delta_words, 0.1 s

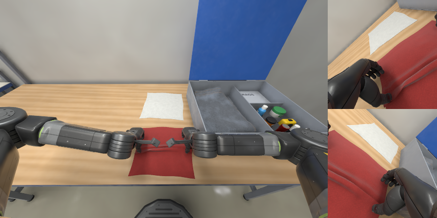R 108 501 278, 0 100 3, -1 -3 100, 67, tips 15 6 125, 21 88 126, 4 88 125, -13 88 122, -27 89 109. L -116 501 277, 0 100 2, 1 2 -100, 56, tips 15 -12 124, 21 -83 125, 4 -83 125, -13 -83 122, -27 -85 110. Base. Head 0 38. Camera 527, 0 69 72, 100 0 0

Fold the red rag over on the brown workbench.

R up 1 near 4 open 11t500494500i500505500m500506500r500507500l500504498 L right 1 up 1 near 2 cw 1 open 22t500512500i500490500m500490500r500489500l500491497 B500500500 E500500
